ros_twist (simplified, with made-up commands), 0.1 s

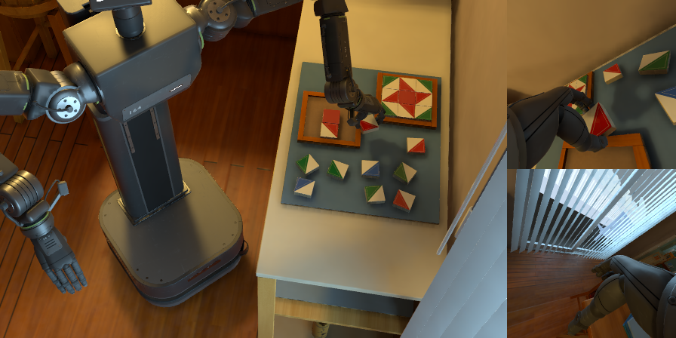R 422 -380 386, 0 0 -100, 100 0 0, 81, tips 13 -10 103, 18 89 104, 3 90 105, -11 90 102, -24 88 86. L 354 532 68, 1 1 -100, -29 -96 -1, 46, tips 13 -10 104, 20 -69 105, 5 -69 105, -9 -34 48, -18 -33 44. Base. Camera 1101 -382 1677, -43 29 -85, 58 82 -1

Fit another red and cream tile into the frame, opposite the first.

right_twist: {linear: {x: -0.003, y: 0.001, z: 0.001}, angular: {x: 0.00, y: 0.00, z: 0.00}}
right_gripper: {position: 0.081}
right_thumb: {thumb_x: 0.000, thumb_y: 0.000, thumb_z: 0.000}
right_index: {index_x: 0.000, index_y: 0.000, index_z: 0.000}
right_middle: {middle_x: 0.000, middle_y: 0.000, middle_z: 0.000}
right_ring: {ring_x: 0.000, ring_y: 0.000, ring_z: 0.000}
right_little: {little_x: 0.000, little_y: 0.000, little_z: 0.000}
left_twist: {linear: {x: -0.234, y: -0.036, z: -0.009}, angular: {x: -0.05, y: 0.04, z: -0.76}}
left_gripper: {position: 0.032}
left_thumb: {thumb_x: 0.000, thumb_y: 0.000, thumb_z: 0.000}
left_index: {index_x: 0.000, index_y: 0.000, index_z: 0.000}
left_middle: {middle_x: 0.000, middle_y: 0.000, middle_z: 0.000}
left_ring: {ring_x: 0.000, ring_y: 0.000, ring_z: 0.000}
left_little: {little_x: 0.000, little_y: 0.000, little_z: 0.000}
cmd_vel: {linear: {x: 0.000, y: 0.000}, angular: {z: 0.00}}
